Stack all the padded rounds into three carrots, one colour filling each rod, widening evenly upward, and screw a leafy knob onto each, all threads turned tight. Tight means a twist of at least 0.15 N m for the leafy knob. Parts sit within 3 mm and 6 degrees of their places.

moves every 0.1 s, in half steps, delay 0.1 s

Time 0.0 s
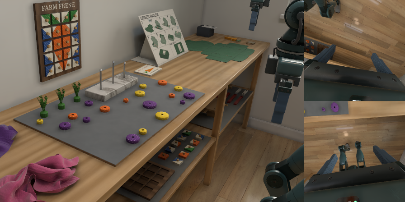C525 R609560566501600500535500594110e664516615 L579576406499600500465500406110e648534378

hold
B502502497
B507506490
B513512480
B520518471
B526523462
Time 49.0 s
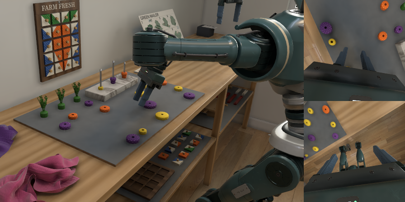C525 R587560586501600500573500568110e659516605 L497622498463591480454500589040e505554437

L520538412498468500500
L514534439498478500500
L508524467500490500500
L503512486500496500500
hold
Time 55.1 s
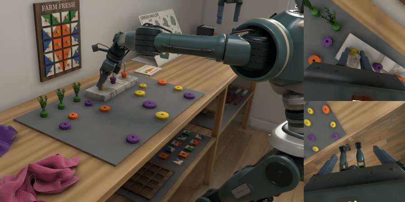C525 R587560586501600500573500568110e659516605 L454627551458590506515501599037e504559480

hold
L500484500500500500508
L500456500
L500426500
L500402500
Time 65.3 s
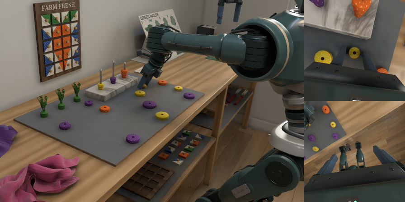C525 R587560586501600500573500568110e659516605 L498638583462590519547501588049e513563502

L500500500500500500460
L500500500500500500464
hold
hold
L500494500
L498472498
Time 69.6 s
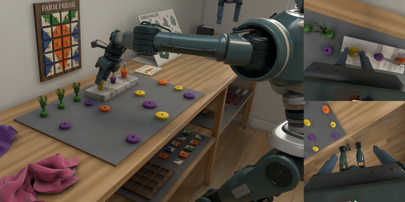C525 R587560586501600500573500568110e659516605 L454624551462591519547501588041e502557473

hold
L500496500
L500472500
L500442498
L497416492500500500503
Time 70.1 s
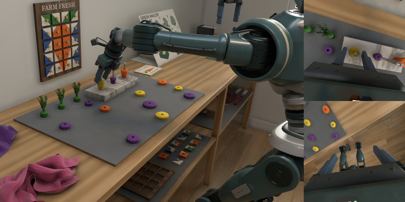C525 R587560586501600500573500568110e659516605 L454620551462591519547501588046e502556473

L492408478
L482440449
L472488422
L470538416
L475572430
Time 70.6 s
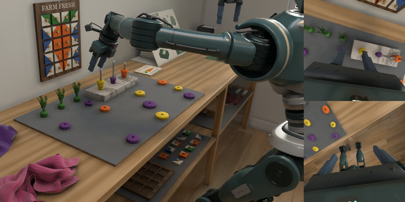C525 R587560586501600500573500568110e659516605 L450607539462591519547501588049e502550462

L480596447e502530466
L487602463e499530484
L492582478e500526498
L497558490
L500528498502500500500
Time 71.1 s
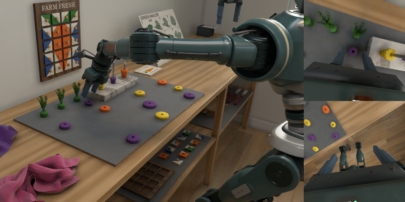C525 R587560586501600500573500568110e659516605 L446630528463591519547501588049e502557454

L500510500
hold
hold
L500516502
L500532502498500500500
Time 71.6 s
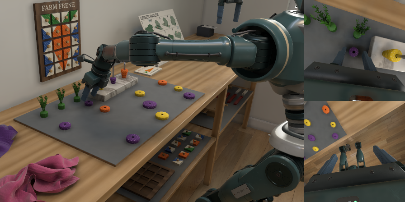C525 R587560586501600500573500568110e659516605 L446632528463591520547500588049e502559455

L500532500
L500522500
L500512500
hold
L500500500
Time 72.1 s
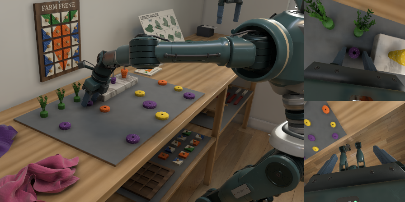C525 R587560586501600500573500568110e659516605 L446638528463591519547501588049e502562457

L500500500500500500460
L500500500500498500460
L500500500500500500460
L500500500500500500464
hold
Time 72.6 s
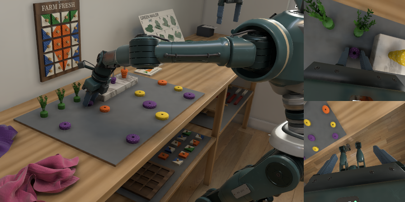C525 R587560586501600500573500568110e659516605 L446638528462591519547501588033e502562457

hold
L500494500
L500470502
L502442504
L507416514
L512402525
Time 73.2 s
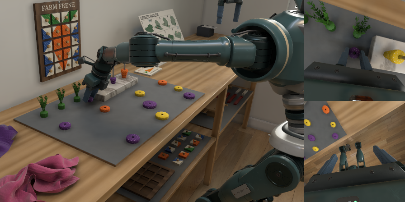C525 R587560586501600500573500568110e659516605 L446632528462591519547501588032e502559456

L519400545
L524408558e501460536
L531418570e502460552
L534428580
L538440590
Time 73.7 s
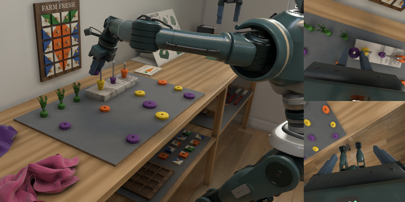C525 R587560586501600500573500568110e659516605 L452607541463591519547501588032e502550462

L541454595
L543474597
L541492595
L531514570
L517528541
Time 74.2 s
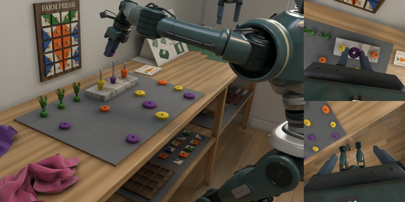C525 R587560586501600500573500568110e659516605 L462597566463591519547501588032e506545484

L505522516
hold
hold
hold
L500508500
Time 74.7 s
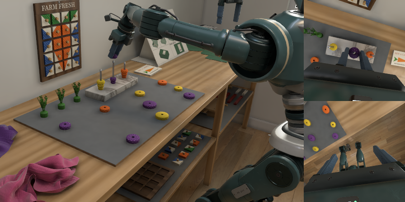C525 R587560586501600500573500568110e659516605 L465601571462591519547501588032e507547489

L500516500
L500520498
L500518498
L500526500
L500536500
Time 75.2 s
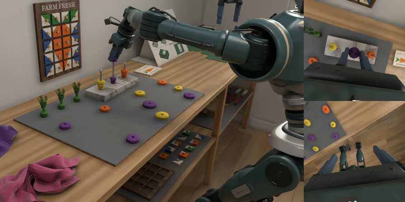C525 R587560586501600500573500568110e659516605 L465605571462591519547501588032e507549489

L500548500
L500556500
L500562500
L500558500
L502542500
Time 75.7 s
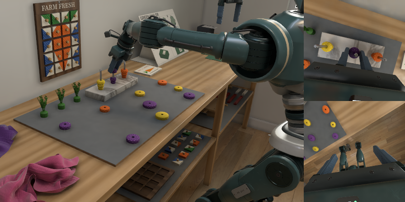C525 R587560586501600500573500568110e659516605 L465619571462591519547501588032e507555490

L502522500
L500510500
hold
hold
hold
L500500500500500500514
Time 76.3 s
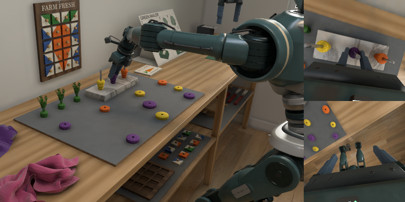C525 R587560586501600500573500568110e659516605 L465624571462591519547501588032e507558491

hold
hold
hold
L500484500500500500508
L500458500
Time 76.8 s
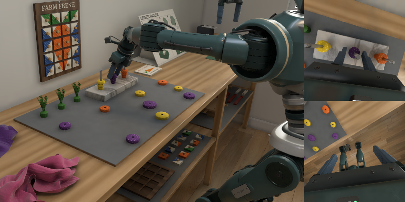C525 R587560586501600500573500568110e659516605 L465624571462591519547501588046e507558491

L500428496e497458488
L499406490
L500410466
L499438434
L495474406
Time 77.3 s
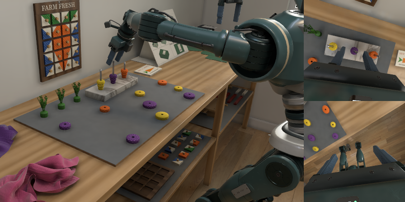C525 R587560586501600500573500568110e659516605 L465605568462591519547501588054e506548486

L497510398
L497538400
L497552404
L497560406
L498566410500502500500
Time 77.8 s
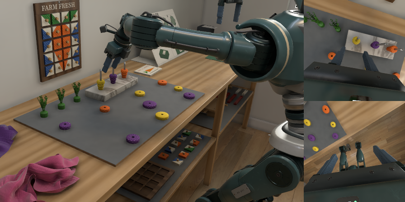C525 R587560586501600500573500568110e659516605 L464608542462591519547501588054e502549459

L498572414
L498574420
L499570434e511518455
L499556458e506510474
L498536478e503506488
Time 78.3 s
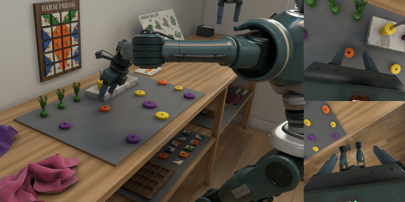C525 R587560586501600500573500568110e659516605 L464627520462591519548501588054e504556441

L499518490
hold
hold
hold
L500514502
